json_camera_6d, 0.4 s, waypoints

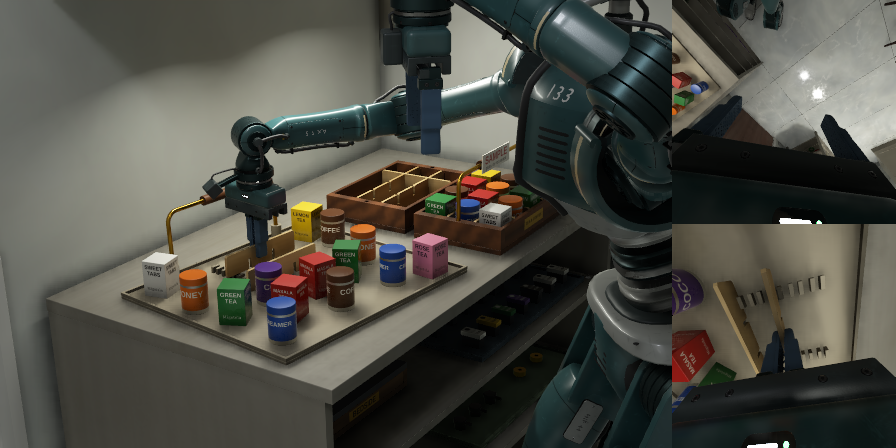R -138 45 2000, 3 94 35, -74 -21 64, 4. L 98 -108 1269, 3 94 35, 7 34 -94, 110. Base. Camera 776, -3 -94 -35
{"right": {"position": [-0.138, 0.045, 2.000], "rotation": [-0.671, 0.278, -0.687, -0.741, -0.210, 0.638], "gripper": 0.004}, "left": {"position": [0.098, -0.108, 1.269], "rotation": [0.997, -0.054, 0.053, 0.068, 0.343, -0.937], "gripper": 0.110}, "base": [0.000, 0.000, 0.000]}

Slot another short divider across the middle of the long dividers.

{"right": {"position": [-0.135, -0.011, 1.986], "rotation": [-0.697, 0.269, -0.665, -0.716, -0.221, 0.662], "gripper": 0.000}, "left": {"position": [0.098, -0.108, 1.269], "rotation": [0.997, -0.053, 0.053, 0.068, 0.343, -0.937], "gripper": 0.110}, "base": [0.000, 0.000, 0.000]}
